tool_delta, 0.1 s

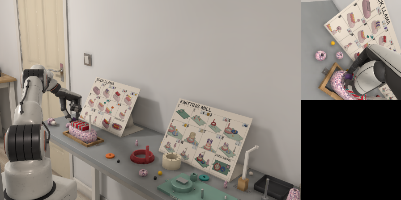R -420 640 1720, 25 93 -25, 69 1 72, 8, tips 20 45 176, 22 84 178, 9 64 89, -15 60 80, -31 60 72. Base. Camera 1552, 1 29 96, 100 -3 0

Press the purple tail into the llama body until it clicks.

R499500499500500500492t503509498i501492498m500500500r500501499l501500500
